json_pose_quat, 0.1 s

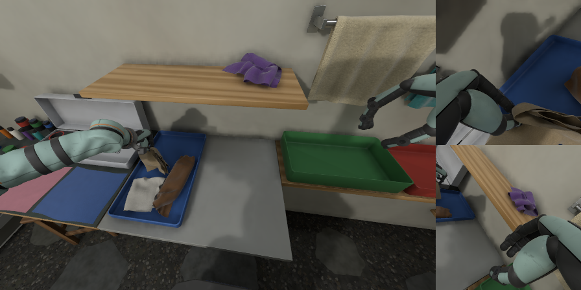R 385 -198 382, 7 23 -97, 87 47 17, 24, tips 13 21 104, 18 58 105, 3 58 105. L 542 336 115, 12 0 -99, -99 0 -12, 0, tips 11 -31 104, 14 -42 105, 6 -38 53. Base. Head 9 36. Camera 171 13 546, 69 12 -71, 15 -99 -3
{"right": {"position": [0.385, -0.198, 0.382], "rotation": [0.030, -0.503, -0.856, -0.117], "gripper": 0.024, "thumb": [0.013, 0.021, 0.104], "index": [0.018, 0.058, 0.105], "middle": [0.003, 0.058, 0.105]}, "left": {"position": [0.542, 0.336, 0.115], "rotation": [0.041, -0.706, 0.705, -0.042], "gripper": 0.000, "thumb": [0.011, -0.031, 0.104], "index": [0.014, -0.042, 0.105], "middle": [0.006, -0.038, 0.053]}, "base": [0.000, 0.000, 0.000], "head": [0.149, 0.621]}

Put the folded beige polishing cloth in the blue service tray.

{"right": {"position": [0.385, -0.199, 0.382], "index": [0.017, 0.058, 0.105]}, "left": {"position": [0.557, 0.336, 0.103], "rotation": [0.038, -0.707, 0.705, -0.040], "thumb": [0.016, -0.061, 0.089], "index": [0.021, -0.014, 0.088], "middle": [0.006, -0.037, 0.053]}, "head": [0.149, 0.622]}
